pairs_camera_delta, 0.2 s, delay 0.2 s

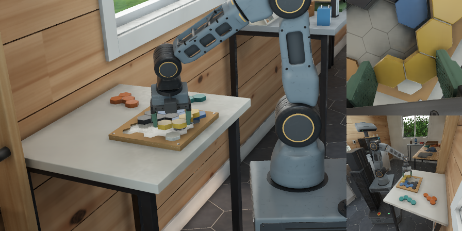R -4 9 1573, 6 77 64, 100 -8 0, 78. Camera 654, -7 -92 -37

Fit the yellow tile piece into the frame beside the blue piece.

position x=+0 y=+4 z=+3 rotation rx=+0.6 ry=+0.1 rz=-0.1 grip=-10
